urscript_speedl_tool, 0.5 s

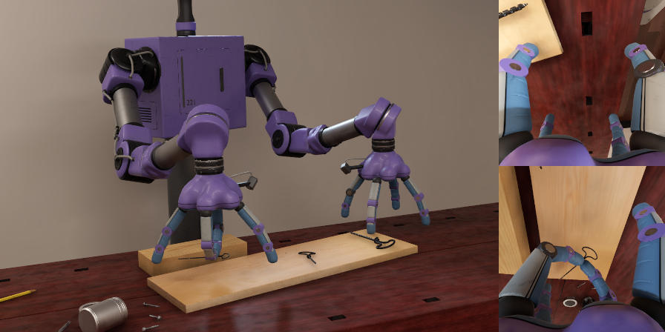R -86 426 1295, 1 100 -3, -12 -3 -99, 0, tips 0 -9 162, 121 0 174, 0 9 162, -122 0 174. L 348 451 1692, 3 100 5, -88 0 48, 195, tips 0 110 179, 110 0 178, 0 -110 179, -110 0 179. Camera 490, -1 18 98, 100 3 0

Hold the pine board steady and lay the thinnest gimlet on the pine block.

speedl(in_tool([-0.063, -0.055, -0.011, -0.03, 0.06, -0.70]), a=5) # right
rq_move(254) # right
set_thumb([0.000, 0.000, 0.000]) # right
set_index([-0.003, 0.000, 0.000]) # right
set_middle([0.000, 0.000, 0.000]) # right
set_ring([0.005, 0.000, 0.002]) # right
speedl(in_tool([0.000, 0.000, 0.000, 0.00, 0.00, 0.00]), a=5) # left
rq_move(0) # left
set_thumb([0.000, 0.000, 0.000]) # left
set_index([0.000, 0.000, 0.000]) # left
set_middle([0.000, 0.000, 0.000]) # left
set_ring([0.000, 0.000, 0.000]) # left
